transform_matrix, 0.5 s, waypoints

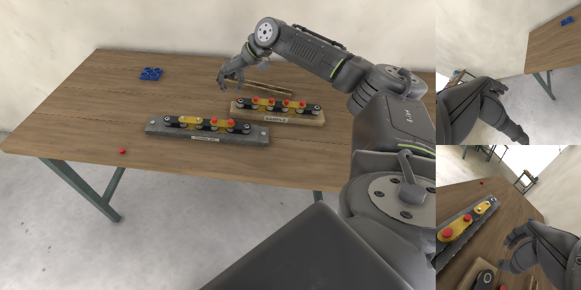R 569 -383 107, 1 -2 -100, 71 71 -1, 27, tips 12 19 105, 20 59 105, 6 59 105, -8 34 55, -18 33 50. L 476 400 302, 0 0 -100, -100 0 0, 81, tips 13 10 103, 18 -89 104, 3 -90 105, -11 -90 102, -24 -88 86. Base. Head -33 51. Camera 117 -41 522, 52 -34 -78, -54 -84 0
right matrix: -0.707 0.707 0.009 0.569 0.707 0.707 -0.017 -0.383 -0.019 -0.006 -1.000 0.107; gripper: 0.027; thumb: 0.012 0.019 0.105; index: 0.020 0.059 0.105; middle: 0.006 0.059 0.105; ring: -0.008 0.034 0.055; little: -0.018 0.033 0.050
left matrix: 0.000 -1.000 -0.002 0.476 -1.000 0.000 0.000 0.400 0.000 0.002 -1.000 0.302; gripper: 0.081; thumb: 0.013 0.010 0.103; index: 0.018 -0.089 0.104; middle: 0.003 -0.090 0.105; ring: -0.011 -0.090 0.102; little: -0.024 -0.088 0.086
base: 0.000 0.000 0.000
head: -0.574 0.895

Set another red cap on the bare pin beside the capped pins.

right matrix: -0.521 0.853 0.000 0.605 0.853 0.521 0.001 -0.451 0.001 0.000 -1.000 0.065; index: 0.019 0.059 0.105
left matrix: 0.000 -1.000 -0.001 0.476 -1.000 0.000 0.000 0.400 0.000 0.001 -1.000 0.302
